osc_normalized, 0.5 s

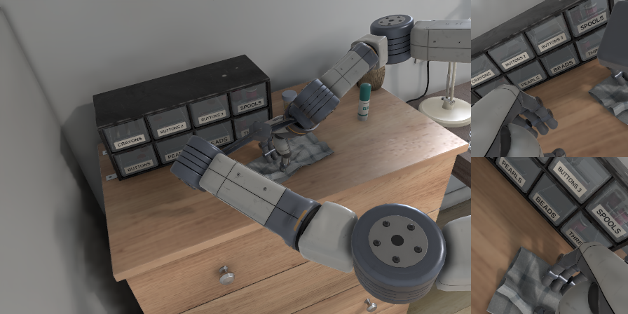R 515 -153 26, 1 -1 -100, 73 -68 2, 26, tips 15 26 124, 21 67 125, 4 67 125, -13 68 121, -27 70 109. L 601 -16 73, -10 -24 -97, -63 76 -12, 25, tips 15 -27 124, 21 -67 125, 4 -68 125, -13 -68 122, -28 -70 109. Camera 386 472 558, 26 -74 -62, -96 -24 -12

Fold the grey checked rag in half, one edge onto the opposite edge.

[-0.005, 0.004, -0.057, 0.000, 0.000, 0.000, 0.47, 0.000, 0.000, 0.000, 0.000, 0.000, 0.000, 0.000, 0.000, 0.000, 0.000, 0.000, 0.000, 0.000, 0.000, 0.000, 0.007, 0.010, 0.000, 0.000, 0.000, 0.000, 0.47, 0.000, 0.000, 0.000, 0.000, 0.000, 0.000, 0.000, 0.000, 0.000, 0.000, 0.000, 0.000, 0.000, 0.000, 0.000]
